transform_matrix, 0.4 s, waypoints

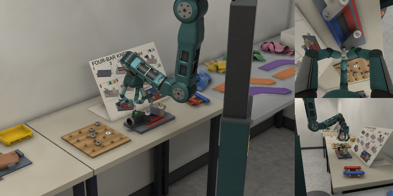R 345 -145 113, 0 -1 -100, -3 100 -1, 17, tips 0 -17 136, 14 8 136, -15 8 136. Base. Camera -185 1736 1052, 22 -88 -42, -97 -24 -1
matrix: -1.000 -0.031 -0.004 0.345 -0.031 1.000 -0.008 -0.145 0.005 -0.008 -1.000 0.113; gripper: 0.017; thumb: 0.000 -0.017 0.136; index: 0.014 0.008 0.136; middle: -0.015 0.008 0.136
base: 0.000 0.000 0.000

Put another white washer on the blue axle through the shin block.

matrix: -1.000 -0.030 -0.004 0.345 -0.030 1.000 -0.008 -0.145 0.004 -0.008 -1.000 0.093; gripper: 0.003; thumb: 0.000 -0.015 0.135; index: 0.011 0.007 0.134; middle: -0.011 0.007 0.134
